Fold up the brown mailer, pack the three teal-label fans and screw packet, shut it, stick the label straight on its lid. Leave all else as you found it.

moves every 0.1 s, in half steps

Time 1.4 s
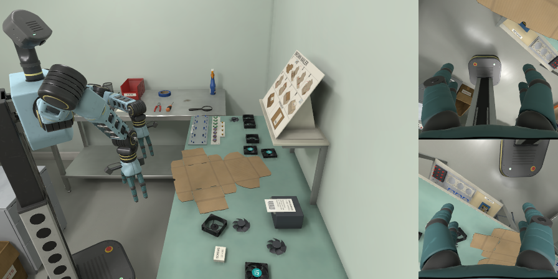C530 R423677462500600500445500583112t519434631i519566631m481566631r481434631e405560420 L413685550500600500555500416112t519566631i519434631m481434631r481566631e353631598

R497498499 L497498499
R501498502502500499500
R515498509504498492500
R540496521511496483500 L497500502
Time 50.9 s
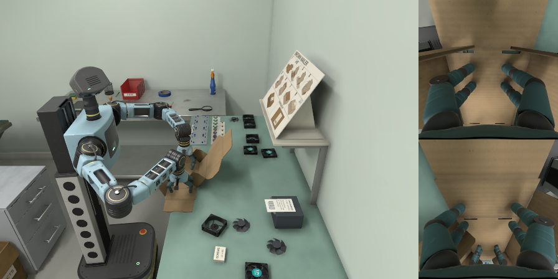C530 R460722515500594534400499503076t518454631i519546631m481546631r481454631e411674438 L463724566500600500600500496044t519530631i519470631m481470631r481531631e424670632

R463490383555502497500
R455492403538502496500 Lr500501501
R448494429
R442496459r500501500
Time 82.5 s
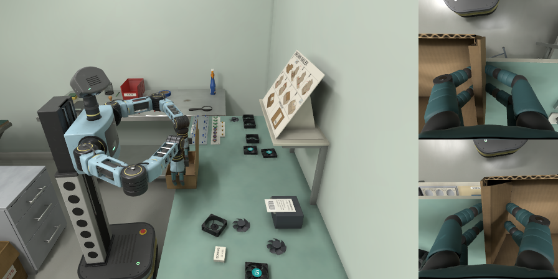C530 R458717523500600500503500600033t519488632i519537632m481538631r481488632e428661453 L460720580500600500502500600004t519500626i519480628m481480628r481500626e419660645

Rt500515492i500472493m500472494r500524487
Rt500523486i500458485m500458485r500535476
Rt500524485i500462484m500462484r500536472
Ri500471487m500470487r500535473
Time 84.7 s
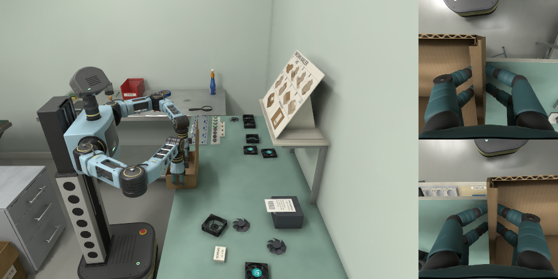C530 R458719522500600499503501600004t519495627i519515627m481516627r481496628e428661453 L460720580501600500502500600004t519500626i519480628m481480628r481500626e419660645

Rt500508496i500494498m500494498r500517490
R499518510i500494498r500516491
Rt500507497i500495498m500494498
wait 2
R501510509i500495499m500495498r500515492 L498510494
R504504509 L503504491
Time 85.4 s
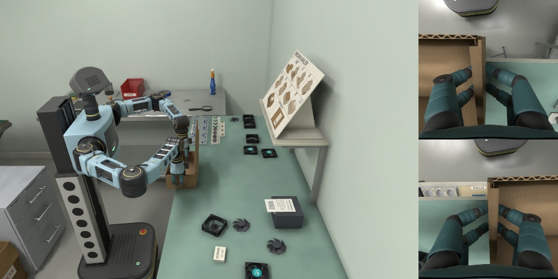C530 R458719522501600500503500600004t519495627i519516627m481517628r481496627e428662452 L460720580501600500502500600004t519500626i519480628m481480628r481500626e419660645

R518498510 L519500490
R536494507 L540496488500502500500
R562496507e517490525 L566498488
R580496505 L582498487
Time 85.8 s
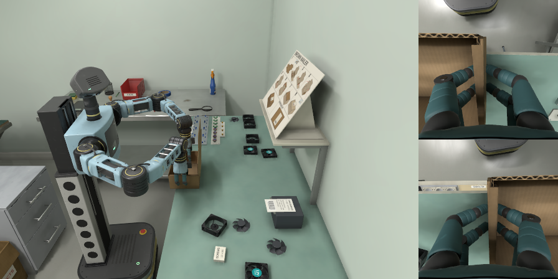C530 R463719522500600499503501600005t519495627i519516628m481517627r481496628e429661454 L465719580500600500502500600005t519501627i519481628m481481628r481501627e421660642

R587496505m500495499 L588498488
R590496505 L588498488
R578496506 L576498488499502498500
R562498507 L560500489
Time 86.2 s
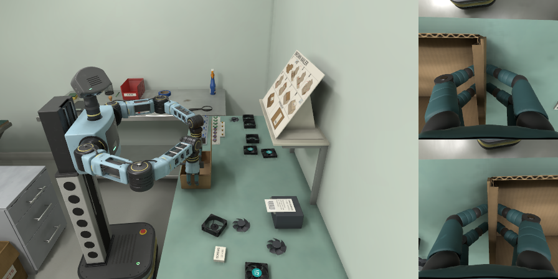C530 R477719521499600499503501600005t519495628i519516628m481516628r481495628e432660460 L479719579499600501502500600005t519502627i519481628m481481628r481502627e425660633

R536498507 L537500490
R517498508
hold
hold
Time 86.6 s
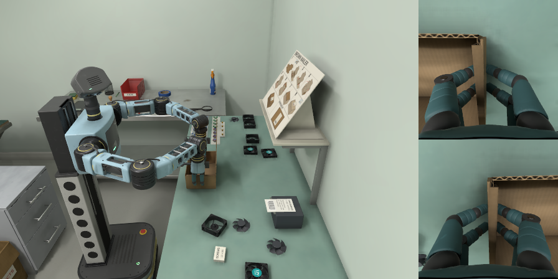C530 R482719521500600499503501600005t519495628i519516628m481516628r481495628e433660463 L484719579500600500503500600005t519502627i519481629m481481628r481502627e426660629

R499498510
hold
Rt500504498i500498499m500497499r500508496 Lt500496498i500503499m500504499r500493496
R499496510t500501500i500501500m500501500r500501500 L497498492t500499500i500499500m500499500r500499500
Rt500498500i500502500m500502500r500498500 L496498491t500502500i500498500m500498500r500502500
R500496507t500497500i500504501m500505501r500497500 L496498491t500503500i500496500m500496500r500503500
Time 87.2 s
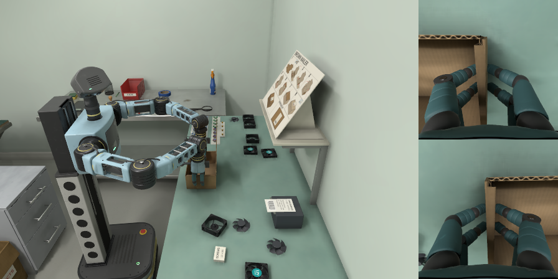C530 R482718522500600499503501600010t519491629i519517628m481518628r481491629e433660463 L484719578500600500503500600010t519505628i519479629m481480629r481505628e426660629

R501494504t500486501i500512502m500512502r500486501 L497496492t500516501i500489501m500489501r500516501
R499490503t500478501i500514502m500514502r500478501 L498490494t500526502i500486502m500485502r500525502
R500486500t500480502i500510502m500509502r500478501 L498478497500498500500t500526502i500490502m500490502r500527502
R498480501t500490501i500504501m500503501r500488501 L497462499t500512501i500497501m500497501r500514501
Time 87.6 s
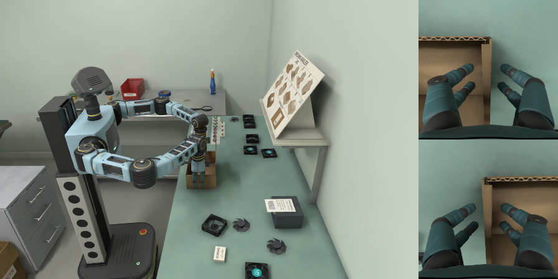C530 R482717522500600500503500600043t519470630i519529630m481530630r481471630e433660463 L484717577500600500503500600047t519531630i519467630m481467630r481529630e426660628

R498470501t500498501i500501501m500501501r500496501 L498446501i500502501m500502501r500504501
R498458501 L498432501
R497446499 L498418501
R497438499 L497406499
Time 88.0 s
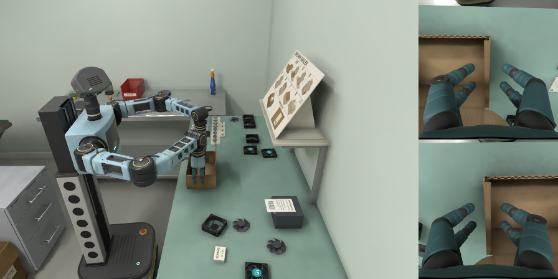C530 R483710522500600500503500600044t519470631i519530631m481530631r481469631e433658463 L484706578500600500502500600045t519531631i519470631m481469631r481530631e426655628

R497430499 L489416502497520499500
R498426501 L479442504491556497500
R497430492501486497500 L467470508487588494500
R497446478499464496500 L461486509483610492500
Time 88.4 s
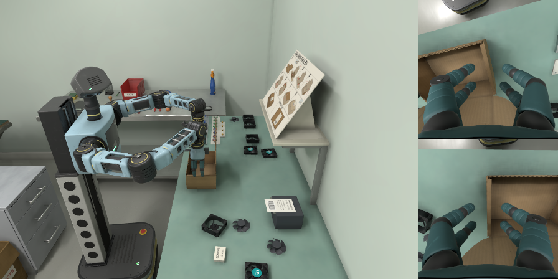C530 R483699522501600500499500600044t519470631i519530631m481530631r481470631e433653463 L481696578501600495533504594045t519531631i519470631m481470631r481530631e425651632

R495464460499442491500 L459494510483618489500
R494478444498424489500 L458496509481620486500
R494484437494416487500 L459496508482620483500
R493486435491412487500 L458496509481618479500
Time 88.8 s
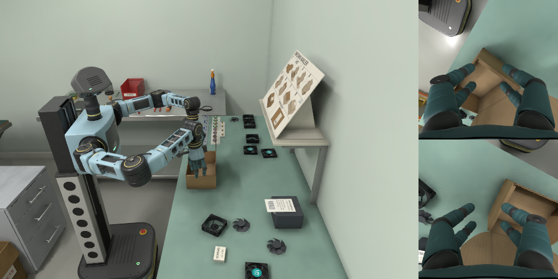C530 R482695513507600500459503591044t519470631i519530631m481530631r481470631e430652456 L475696579502599483585507552045t519531631i519470631m481470631r481530631e421654641

R493488435491410487500 L458496509483618475500
R493488435490408488500 L458496509484618472500
R495488434488408486500 L458496509484618468500
R495488434486410485500e460496454 L458496509482616466500
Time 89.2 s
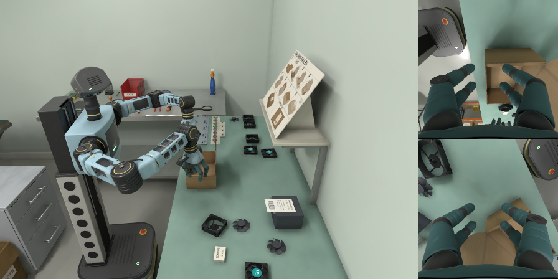C530 R482693502515599501420512559044t519470631i519530631m481530631r481470631e423653447 L468695580504596472599493488045t519531631i519470631m481470631r481530631e416658649

R495488434484410487500 L459496510483614463500
R495488434481410486500 L459496510485614459500
R499490436480410487500 L458496509485614455500
R508492440478412485500 L458496509484612451500
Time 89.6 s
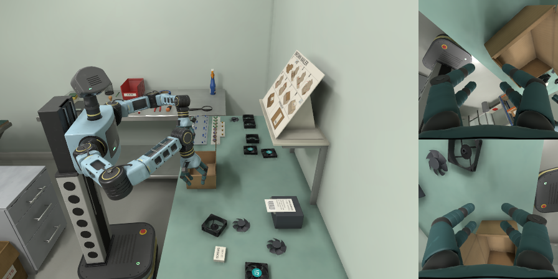C530 R482691491523597500403522511044t519470631i519530631m481530631r481470631e416652440 L462694581504592461568469434045t519531631i519470631m481470631r481530631e410662656

R520494444477412487500 L458496509485610448500
R530496447474412486500 L459496510484608446500
R536498450474412486500 L459496510484608443500e457514533
R539498450471412485500 L459496508486606439500
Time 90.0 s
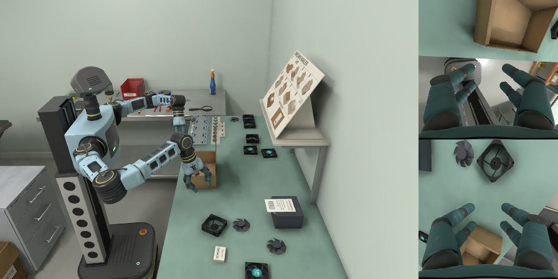C530 R487691483530595501412528461044t519470631i519530631m481530631r481470631e412653436 L455694582505587451507450413045t519531631i519470631m481470631r481530631e402665663

R541498449471414485500 L459496508486604435500
R541498449468414485500 L458496509487602432500
R542498451467414486500 L458496509485600431500
R542500451466414484500e491500494 L458496509486598428500
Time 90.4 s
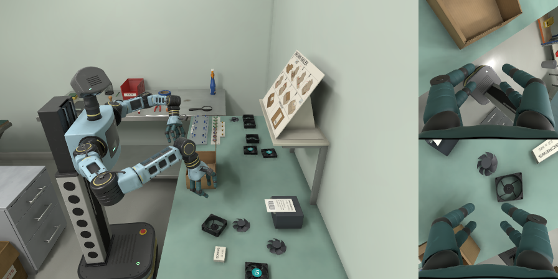C530 R495691474537593501444523420044t519470631i519530631m481530631r481470631e410654435 L449693583506581441442455432045t519531631i519470631m481470631r481530631e394667668

R542500451463416484500e495498496 L459498508487596425500
R542498451463418484500e492496496 L459498508487594422500
R537498454464424485500e499500498 L462498508488584427500
R530498461468438488500 L468498506490570437500
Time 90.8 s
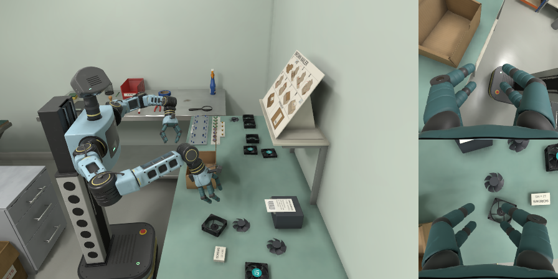C530 R502691467544590501487508401044t519470631i519530631m481530631r481470631e409654434 L442692584507573432404486475045t519531631i519470631m481470631r481530631e385669672

R521500474477456491500 L477498505492548455500
R510500486487474494500 L485498503495528474500
hold
hold
